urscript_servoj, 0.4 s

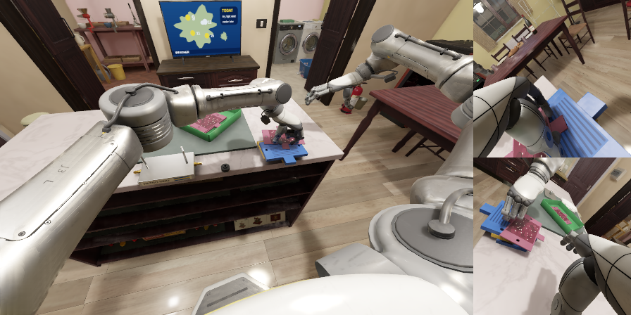R joints 62 90 -55 69 133 -81 -67, 591 -596 124, 2 4 -100, 47 88 5, 104, tips 6 -39 115, 25 142 111, 6 142 113, -12 143 108. L joints 101 -2 -77 63 115 -50 -33, 516 -365 55, 1 -4 -100, 33 94 -4, 15, tips 16 -29 122, 18 -73 123, 7 -47 80, -11 -44 72. Torso joints 625. Base. Head -19 46. Camera 132 -30 465, 66 -22 -72, -32 -95 0
servoj([1.0896, 1.5639, -0.9591, 1.1986, 2.3206, -1.4073, -1.1780]) # right
rq_move(0) # right
set_thumb([0.006, -0.039, 0.115]) # right
set_index([0.025, 0.142, 0.111]) # right
set_middle([0.006, 0.142, 0.113]) # right
set_ring([-0.012, 0.143, 0.108]) # right
servoj([1.7572, -0.0369, -1.3478, 1.1028, 2.0141, -0.8755, -0.5814]) # left
rq_move(219) # left
set_thumb([0.016, -0.029, 0.122]) # left
set_index([0.018, -0.073, 0.123]) # left
set_middle([0.007, -0.047, 0.080]) # left
set_ring([-0.011, -0.044, 0.072]) # left
set_torso([0.625])
set_base([0.000, 0.000, 0.0000])
set_head([-0.3253, 0.7980])

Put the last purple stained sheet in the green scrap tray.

set_thumb([0.007, -0.023, 0.126]) # right
set_index([0.025, 0.127, 0.126]) # right
set_middle([0.006, 0.125, 0.128]) # right
set_ring([-0.011, 0.125, 0.124]) # right
servoj([1.7376, -0.0402, -1.3589, 1.1040, 1.9970, -0.8516, -0.5812]) # left
rq_move(218) # left
set_ring([-0.011, -0.043, 0.072]) # left
set_base([0.000, 0.000, 0.0003])
set_head([-0.3240, 0.7979])
